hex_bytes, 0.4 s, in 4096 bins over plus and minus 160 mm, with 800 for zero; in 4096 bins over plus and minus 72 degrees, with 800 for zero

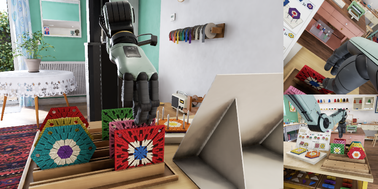R -1 141 445, 0 100 0, 35 0 -94, 18, tips 19 38 148, 31 75 150, 8 74 150, -13 49 79. Camera 304, 0 20 98, 100 -2 0

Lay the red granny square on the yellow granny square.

804801834800800803D95800800800800800800800800800800800800
